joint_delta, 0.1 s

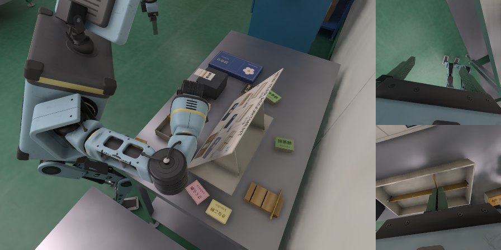R joints 127 47 -95 117 -76 82 -65, 425 -167 900, -14 14 -98, -72 -69 0, 2. L joints 146 69 -89 118 110 -108 52, 404 343 1048, 0 1 -100, -1 -100 -1, 110. Torso joints 358. Base. Camera 300 -752 1677, 15 58 -80, 97 -25 0

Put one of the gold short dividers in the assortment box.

R491501496501489494499499 B500500500
